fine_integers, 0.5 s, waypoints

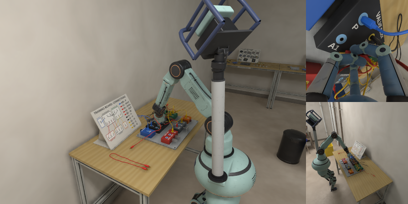R 482 -215 891, 28 -51 -81, 31 -75 58, 9, tips 0 12 122, 11 -11 132, -9 -4 133. Base. Camera -208 976 1661, 49 -78 -39, -85 -53 0
48216,-21470,89142,24790,5234,2423,916,0,1239,12202,1087,-1110,13175,-877,-440,13270,0,0,0

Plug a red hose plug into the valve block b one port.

48210,-21455,90726,24792,5232,2419,3078,0,-2272,13309,2050,1151,13285,-2046,1191,13303,-6,15,0
